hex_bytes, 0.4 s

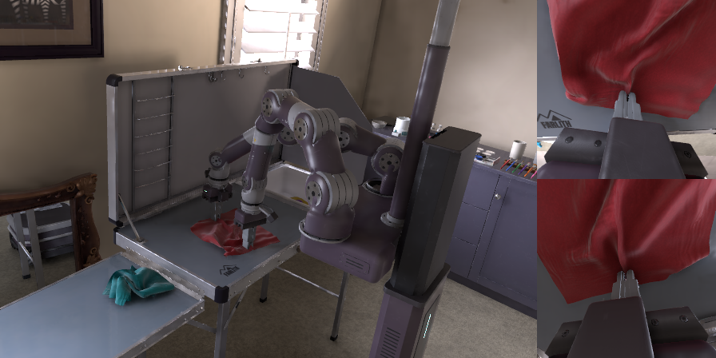R -104 778 1518, 0 100 0, -76 0 -65, 2. L 18 777 1347, 1 100 -1, 78 0 63, 2. Base. Camera 1580, 4 37 93, 99 -11 0

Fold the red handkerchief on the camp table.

7FE7D55A67C87AB92CF548077F25938008598E1F25800800800
